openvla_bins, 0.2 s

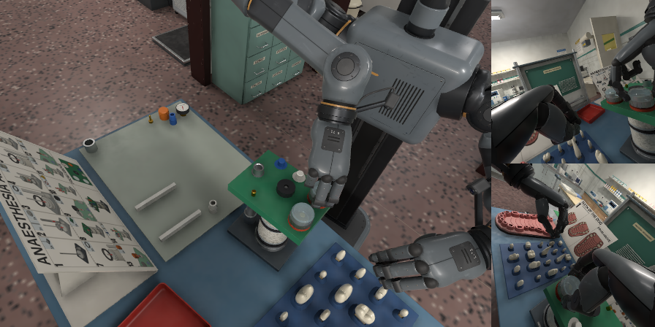R 148 48 594, -6 62 78, -22 75 -62, 34, tips 18 22 123, 26 72 125, 6 72 125, -13 41 58. L 224 163 519, -61 37 70, 74 -5 67, 0, tips 15 -38 123, 24 -49 124, 6 -50 124, -13 -51 121. Base. Camera 723, 7 -63 -77

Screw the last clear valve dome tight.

128 128 128 123 177 189 50 128 128 128 128 128 128 128 128 128 128 129 127 128 128 128 128 128 128 0 128 128 128 128 128 128 128 128 128 128 128 128 128 128 128
